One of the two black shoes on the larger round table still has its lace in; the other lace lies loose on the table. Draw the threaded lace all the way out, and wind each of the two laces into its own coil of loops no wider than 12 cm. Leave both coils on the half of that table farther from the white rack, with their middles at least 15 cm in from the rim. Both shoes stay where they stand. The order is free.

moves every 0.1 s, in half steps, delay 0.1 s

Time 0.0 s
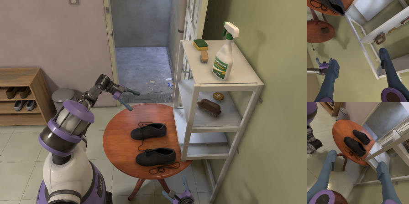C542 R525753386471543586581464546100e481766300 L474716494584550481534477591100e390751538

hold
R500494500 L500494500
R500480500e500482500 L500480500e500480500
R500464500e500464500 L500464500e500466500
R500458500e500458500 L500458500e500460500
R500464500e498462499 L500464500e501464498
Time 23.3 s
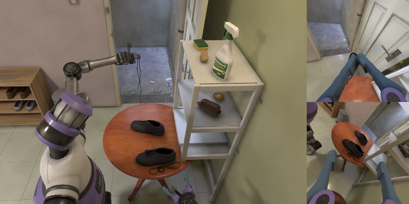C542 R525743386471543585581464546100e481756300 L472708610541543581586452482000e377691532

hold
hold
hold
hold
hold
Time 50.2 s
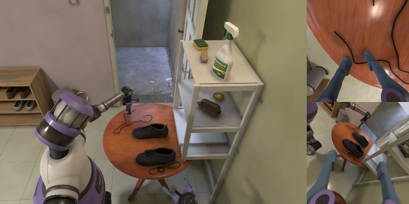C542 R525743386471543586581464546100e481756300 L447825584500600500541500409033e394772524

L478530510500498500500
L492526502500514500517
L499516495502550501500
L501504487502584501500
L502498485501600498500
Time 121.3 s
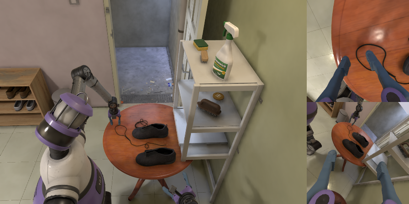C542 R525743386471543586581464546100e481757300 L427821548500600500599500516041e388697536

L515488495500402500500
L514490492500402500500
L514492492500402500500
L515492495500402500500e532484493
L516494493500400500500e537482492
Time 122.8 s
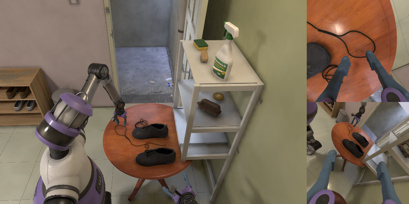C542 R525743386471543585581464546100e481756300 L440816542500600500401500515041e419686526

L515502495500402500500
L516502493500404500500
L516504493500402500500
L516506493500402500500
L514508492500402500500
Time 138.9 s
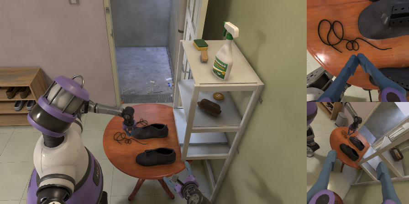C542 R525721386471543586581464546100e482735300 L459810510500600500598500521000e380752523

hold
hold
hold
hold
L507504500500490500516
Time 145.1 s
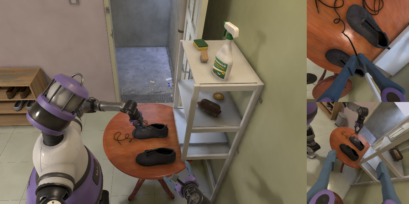C542 R525721386471543585581464546100e482734300 L480778504529595516546472584000e393752523

L511396502509500480500e512446535
L511396502509500480500e516444532
L511394502511500481500e516440532
L515396502512500479500e520442526
L517396503510500478500e519444523
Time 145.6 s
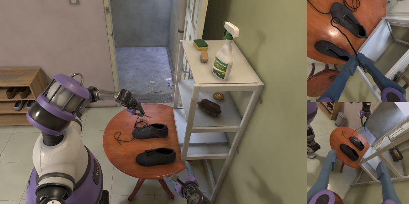C542 R525721386471543585581464546100e482734300 L483749505546585525539455580000e397736532

L520396502510502476500e520448517
L522396502511502474500
L525394501512500472500
L528396503512500472500e532468505
L528396503512502472500e530466504
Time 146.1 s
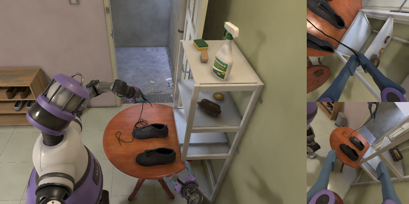C542 R525721386471543585581464546100e482734300 L490717505567566534525437574000e406722536

L527394502512502472500
L527396502512502472500e539476497
L528396503512500472500e531466502
L527394502511500469500
L525396501511502469500
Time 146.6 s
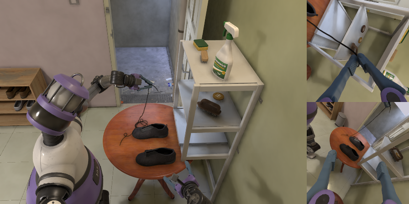C542 R525721386471543585581464546100e482734300 L496691506580545539509426567000e414716536

L522402502511502474500
L519406500509502480500
L517410499506502485500
L516412500505502484500e529456489
L514414499505500484500e523454493
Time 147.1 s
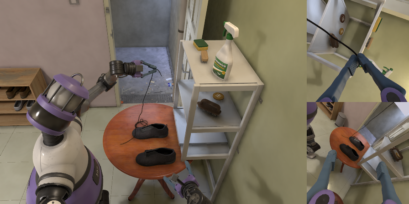C542 R525721386471543585581464546100e482734300 L502664506588525540495421561000e426710532

L512412500505500484500
L514412499506502485500
L514412499506502485500
L512416500504502486500
L512422500504502486500
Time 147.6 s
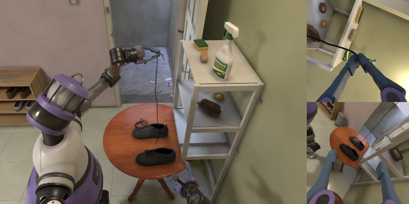C542 R525721386471543585581464546100e481734300 L506640506591511540484419557000e435698529

L509440501504500489500
L505460499504500493500
L503480499
hold
hold
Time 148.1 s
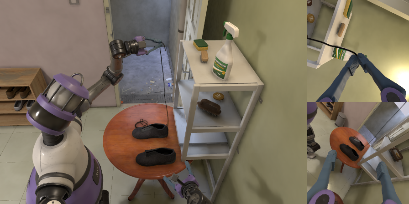C542 R525721386471543586581464546100e481734300 L508628506592504540479419555000e439692525

hold
hold
L507514500
L517530499496502502500
L531548499494504506500
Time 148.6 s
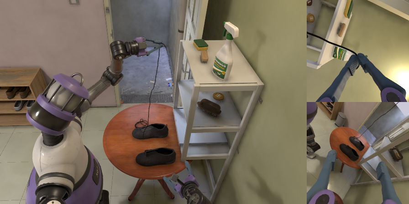C542 R525721386471543586581464546100e481734300 L509630506592504540480419555000e439693526

L538564499494504506500
L543574498493504508500
L543578498490504508500
L540582496490504508500
L534584494492504509500
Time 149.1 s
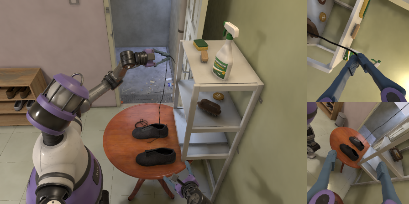C542 R525721386471543585581464546100e481734300 L520649505592513536487422562000e438702527

L524584491490502513500
L512588488491502516500
L496588486493502517500
L482588487492502518500
L469586489491500520500e477528507
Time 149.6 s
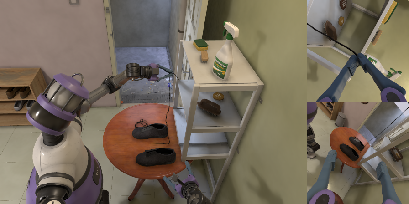C542 R525721386471543585581464546100e481734300 L523673502591528532499427568000e435711528

L457584491490498524500e473522510
L444584493488496532500
L435586496486494536500
L429586498486494536500
L427584498486494536500e453496521
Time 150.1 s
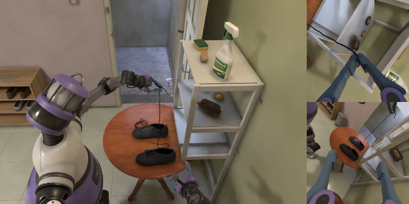C542 R525721386471543586581464546100e481734300 L506699500577557530517438577000e424717532

L427584498486494536500e444484525
L426582500487494534500
L425582505485494533500
L425580509486490531500
L424580511485486529500
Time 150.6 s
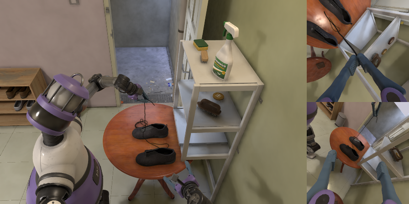C542 R525721386471543586581464546100e482734300 L488720501556579525527454584000e410714537

L425578514484482523500
L424576518482478522500
L424576523484478523500
L425576525485480521500
L426574526485480521500
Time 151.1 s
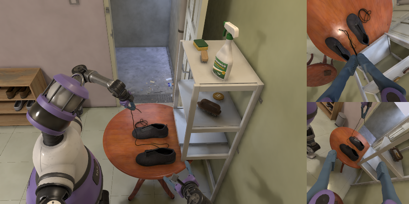C542 R525721386471543586581464546100e482734300 L467742505532592521519472594000e386700540

L430574533485478521500
L434574540485478517500
L438572550489474510500
L443570557498470503500
L449568563500470500500
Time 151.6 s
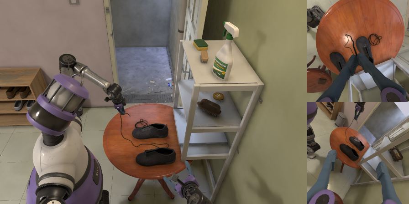C542 R525721386471543586581464546100e482734300 L448762517514598515500485599000e371679534

L453566568500472500500
L454566570500472500500
L457568570500472500500
L460568572500470500500
L466568573501468498500
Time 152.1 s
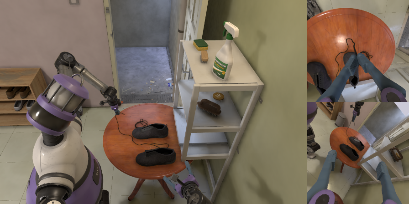C542 R525721386471543586581464546100e482734300 L434783538509598518469486594000e370675533

L474568575502468497500
L482568578500470496500
L493568579501470494500
L503568581502470492500
L513568580502470492500
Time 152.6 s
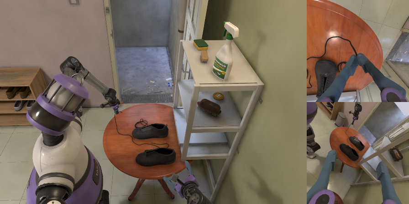C542 R525721386471543586581464545100e482734300 L431800557508597521445487582000e374684536

L519566578502468492500
L522562573501470494500
L526556566500474496500
L532550560498480496500
L535546555494484499500
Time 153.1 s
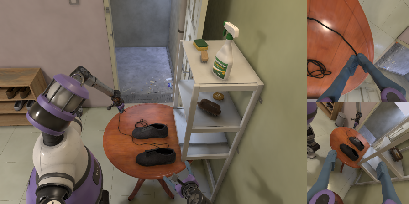C542 R525721386471543586581464545100e482734300 L436818577508597523424491564000e383703540

L539542551492484498500
L543538546492484498500
L535530535494488499500
L525520524497492498500
L513510513498496499500
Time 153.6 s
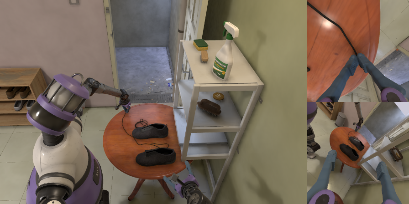C542 R525721386471543585581464546100e482734300 L446829590506598517415496553000e397725536

hold
L503500499
hold
hold
hold
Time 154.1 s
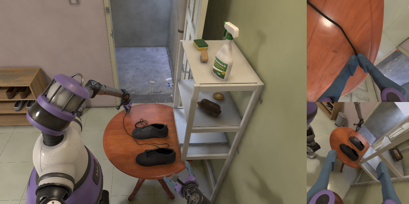C542 R525721386471543585581464546100e482734300 L447829591506598516415497553000e399726536

hold
hold
hold
L500500500500500500520
hold
hold
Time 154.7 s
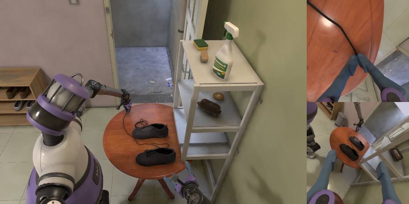C542 R525721386471543585581464546100e482734300 L446829591506598516415497553006e398726536

hold
L500496500
L500484500
L500472500498496499518
L499470497496472500500
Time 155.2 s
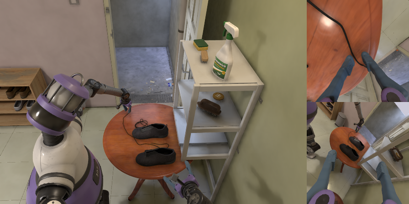C542 R525721386471543585581464546100e482734300 L446827591506598516415497553025e398725536

L499474495493442500500
L499482490488420500500
L497488489487406499500
L499494490488400497500
L499496490489400496500
